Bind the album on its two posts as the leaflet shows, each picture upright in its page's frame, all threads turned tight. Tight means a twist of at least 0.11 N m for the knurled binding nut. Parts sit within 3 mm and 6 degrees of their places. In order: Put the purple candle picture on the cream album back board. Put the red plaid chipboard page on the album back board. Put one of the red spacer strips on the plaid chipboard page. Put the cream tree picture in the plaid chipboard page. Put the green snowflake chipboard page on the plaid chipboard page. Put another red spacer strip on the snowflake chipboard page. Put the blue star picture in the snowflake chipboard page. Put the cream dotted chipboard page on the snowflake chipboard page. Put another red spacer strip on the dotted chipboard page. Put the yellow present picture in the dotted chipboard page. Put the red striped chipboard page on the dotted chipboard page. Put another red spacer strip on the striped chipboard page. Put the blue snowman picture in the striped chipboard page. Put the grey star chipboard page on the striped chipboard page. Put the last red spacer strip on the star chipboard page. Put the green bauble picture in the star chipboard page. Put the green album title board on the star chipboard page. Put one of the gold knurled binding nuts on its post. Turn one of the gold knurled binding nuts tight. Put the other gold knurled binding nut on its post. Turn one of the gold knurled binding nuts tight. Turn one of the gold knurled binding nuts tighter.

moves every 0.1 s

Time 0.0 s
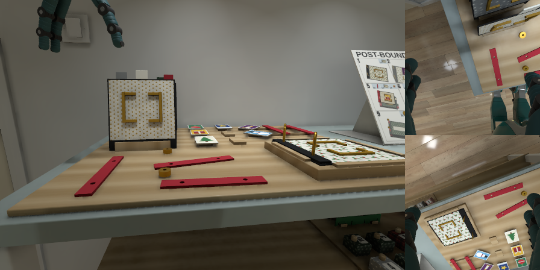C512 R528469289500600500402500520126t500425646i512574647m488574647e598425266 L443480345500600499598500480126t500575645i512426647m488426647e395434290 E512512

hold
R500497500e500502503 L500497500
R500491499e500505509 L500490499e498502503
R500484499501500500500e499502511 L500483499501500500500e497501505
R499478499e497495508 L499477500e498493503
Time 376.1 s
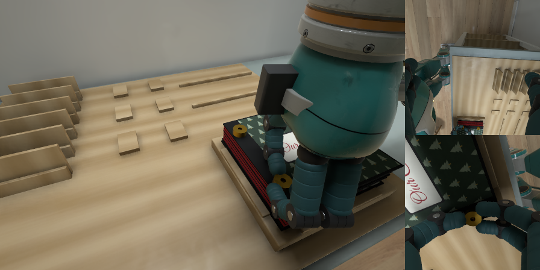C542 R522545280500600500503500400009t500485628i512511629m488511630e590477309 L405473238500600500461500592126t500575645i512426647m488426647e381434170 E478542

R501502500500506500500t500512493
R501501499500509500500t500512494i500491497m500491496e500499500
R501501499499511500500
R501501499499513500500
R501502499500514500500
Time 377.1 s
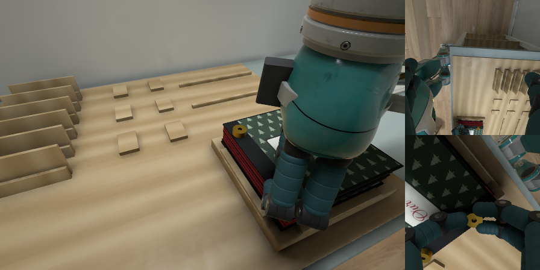C542 R521545279499600500469500405006t500487628i512508629m488511630e590477307 L403473239500600500462500593126t500575645i512426647m488426647e378433171 E478542

R499502499500505500500
R499502499500506500500
R499502499500509500500
R499502500499511500500
R499502500499508500500
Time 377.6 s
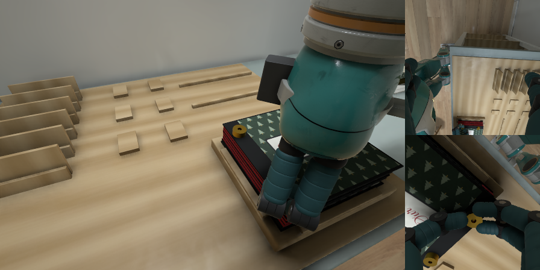C542 R521545279499600500456500410006t500487628i512508629m488511630e590478307 L403473239500600500462500593126t500575645i512426647m488426647e378433171 E478542

hold
Rm500489494
hold
R499502500500501499500
R499502499500504499500
R499502499500508500500
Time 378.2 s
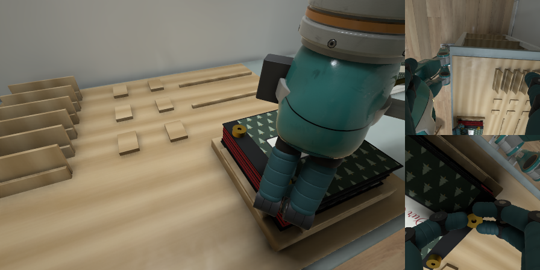C542 R521545279500600500452500412006t500487628i512508629m488511629e590478307 L403473239500600500462500593126t500575645i512426647m488426647e378433171 E478542

R499502499500513500500
R499502499500515500500
R499502499500510500500
hold
hold
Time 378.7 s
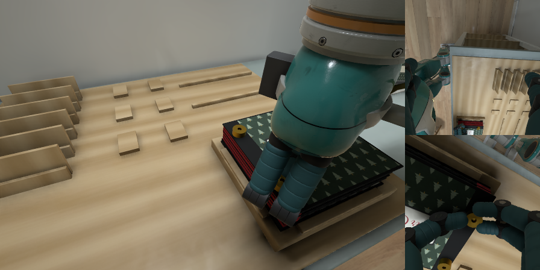C542 R521545279500600501438500422006t500487628i512508629m488511629e590480307 L403473239500600500462500593126t500575645i512426647m488426647e378433171 E478542

R499501499499503500500
R499501499499506500500
R499501499500508500500
R499500499500508500500
hold
